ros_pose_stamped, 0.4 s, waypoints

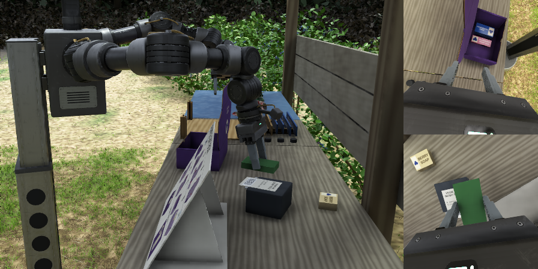R 508 -562 172, 19 -15 -97, -70 -72 -3, 54. L 670 127 250, -23 -51 -83, -90 43 -2, 55. Base. Camera -17 -1575 562, 32 91 -27, 95 -33 1
right_pose: {position: {x: 0.5078, y: -0.5616, z: 0.1720}, orientation: {x: 0.919, y: -0.375, z: 0.117, w: 0.032}}
right_gripper: {position: 0.0544}
left_pose: {position: {x: 0.6703, y: 0.1269, z: 0.2502}, orientation: {x: 0.508, y: -0.810, z: 0.163, w: 0.242}}
left_gripper: {position: 0.0553}
base: {forward: 0.0000, left: 0.0000, turn_left: 0.000}

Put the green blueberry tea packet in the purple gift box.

right_pose: {position: {x: 0.4899, y: -0.4317, z: 0.2387}, orientation: {x: 0.936, y: -0.334, z: 0.112, w: 0.006}}
right_gripper: {position: 0.0499}
left_pose: {position: {x: 0.6705, y: 0.1269, z: 0.2503}, orientation: {x: 0.508, y: -0.810, z: 0.164, w: 0.242}}
base: {forward: 0.0001, left: 0.0000, turn_left: 0.000}
